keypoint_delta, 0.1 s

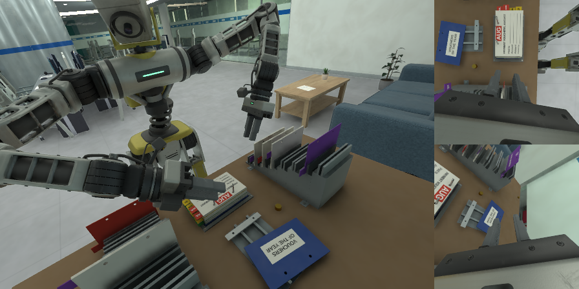R -36 307 294, 87 46 19, 50 -84 -23, 28. L 75 340 570, -31 91 -27, -42 12 90, 26. Base. Camera 544, -6 54 84, 99 11 0

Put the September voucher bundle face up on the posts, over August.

R500500500500500500500500500 L524492509525510518530515521 B500500500
